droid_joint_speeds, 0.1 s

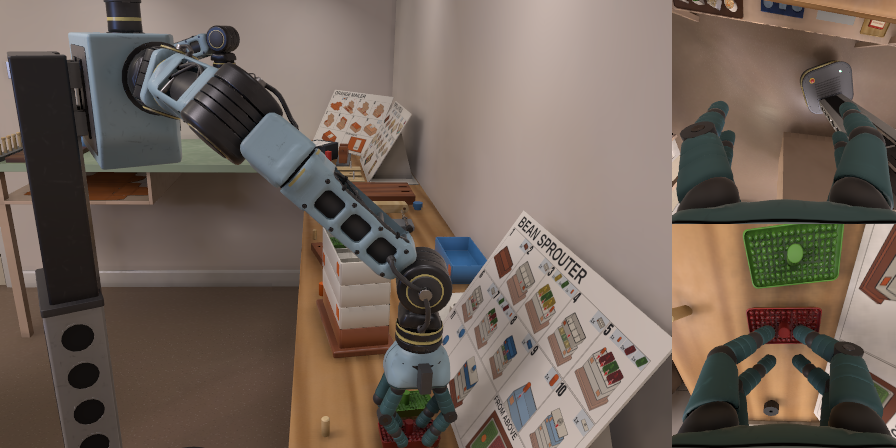R joints 69 93 -115 69 112 -49 -9, 259 -662 35, 0 0 -100, 91 -41 0, 18, tips 19 -17 131, 19 17 131, -19 17 131, -19 -17 131. L joints 34 80 -19 133 94 -107 118, 343 308 302, 0 0 -100, -34 -94 0, 112, tips 19 66 131, 19 -66 131, -19 -66 131, -19 66 131. Torso joints 826. Base. Camera -144 -1157 543, 46 82 -32, 87 -49 1

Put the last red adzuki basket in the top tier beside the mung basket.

[0.00, 0.00, 0.00, 0.00, 0.00, 0.00, 0.00, 0.91, 0.000, 0.020, 0.000, 0.000, -0.014, 0.000, 0.000, -0.014, 0.000, 0.000, 0.014, 0.000, 0.00, 0.00, 0.00, 0.00, 0.00, 0.00, 0.00, 0.00, 0.000, 0.000, 0.000, 0.000, 0.000, 0.000, 0.000, 0.000, 0.000, 0.000, 0.000, 0.000, 0.000, 0.000, 0.000, 0.00]
